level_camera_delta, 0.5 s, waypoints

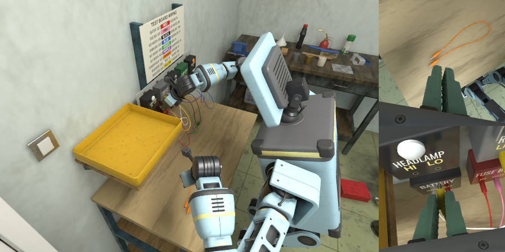R -129 686 927, -56 78 27, 43 0 90, 11. L 15 704 485, -17 90 41, 92 0 39, 4. Base. Camera 981, 0 66 75, 100 -1 0

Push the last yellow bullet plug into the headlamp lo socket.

R478500513500500500489 L500500500500500500503 B500500500
